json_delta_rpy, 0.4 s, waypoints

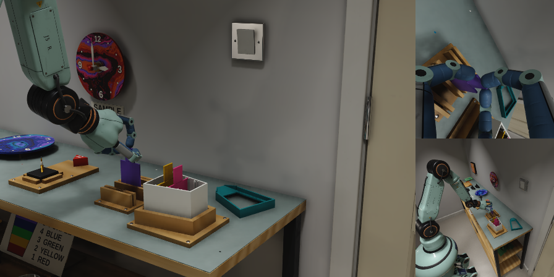R 528 38 124, 81 -15 -57, 12 -90 41, 17, tips 0 -23 133, 3 2 130, -20 13 133. Base. Camera -447 -603 472, 87 40 -27, 42 -91 -1

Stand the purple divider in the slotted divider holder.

{"arm": {"position": {"x": 0.1, "y": 0.0, "z": -1.6}, "grip": 0.10, "thumb": {"thumb_x": 0.0, "thumb_y": 0.5, "thumb_z": -0.5}, "index": {"index_x": 0.6, "index_y": -0.3, "index_z": 0.7}, "middle": {"middle_x": 1.5, "middle_y": -1.5, "middle_z": -0.5}}}
